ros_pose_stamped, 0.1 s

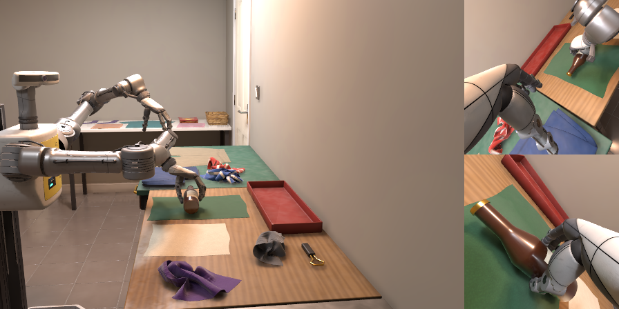R 645 2 42, 13 -26 -96, 99 -1 14, 53, tips 13 16 134, 25 84 135, 7 85 136, -11 85 131. L 490 321 273, 0 0 -100, -89 45 0, 104, tips 9 10 133, 25 -112 135, 7 -113 135, -11 -113 131. Base. Camera 622 -1627 571, 11 97 -21, 99 -11 1
right_pose: {position: {x: 0.6452, y: 0.0017, z: 0.0425}, orientation: {x: 0.710, y: 0.688, z: -0.045, w: 0.142}}
right_gripper: {position: 0.0528}
right_thumb: {thumb_x: 0.0128, thumb_y: 0.0156, thumb_z: 0.1340}
right_index: {index_x: 0.0253, index_y: 0.0838, index_z: 0.1354}
right_middle: {middle_x: 0.0066, middle_y: 0.0852, middle_z: 0.1355}
right_ring: {ring_x: -0.0111, ring_y: 0.0853, ring_z: 0.1314}
left_pose: {position: {x: 0.4903, y: 0.3213, z: 0.2732}, orientation: {x: 0.523, y: -0.852, z: 0.001, w: 0.001}}
left_gripper: {position: 0.1037}
left_thumb: {thumb_x: 0.0088, thumb_y: 0.0099, thumb_z: 0.1331}
left_index: {index_x: 0.0249, index_y: -0.1124, index_z: 0.1349}
left_middle: {middle_x: 0.0065, middle_y: -0.1126, middle_z: 0.1353}
left_ring: {ring_x: -0.0113, ring_y: -0.1133, ring_z: 0.1313}
base: {forward: 0.0000, left: 0.0000, turn_left: 0.000}

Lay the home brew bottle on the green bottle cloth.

right_pose: {position: {x: 0.6452, y: 0.0025, z: 0.0405}, orientation: {x: 0.710, y: 0.689, z: -0.045, w: 0.142}}
right_gripper: {position: 0.0377}
right_thumb: {thumb_x: 0.0109, thumb_y: 0.0487, thumb_z: 0.1260}
right_index: {index_x: 0.0238, index_y: 0.0654, index_z: 0.1315}
right_middle: {middle_x: 0.0066, middle_y: 0.0746, middle_z: 0.1325}
right_ring: {ring_x: -0.0110, ring_y: 0.0806, ring_z: 0.1306}
left_pose: {position: {x: 0.4902, y: 0.3214, z: 0.2733}, orientation: {x: 0.523, y: -0.852, z: 0.000, w: 0.000}}
base: {forward: 0.0000, left: -0.0001, turn_left: 0.001}
